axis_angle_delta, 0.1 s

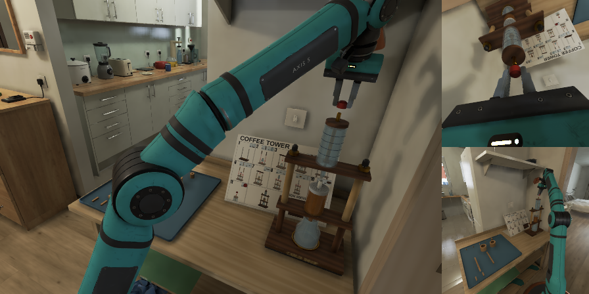R 386 -652 525, 30 -17 -94, 50 87 0, 23. Base. Camera -217 -338 676, 90 -1 -44, 1 -100 4

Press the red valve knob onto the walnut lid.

position: 0.0 0.0 -0.3; rotation: -0.99 -0.07 -0.11 0.1; gripper: 1.4
base: 0.0 0.0 0.0
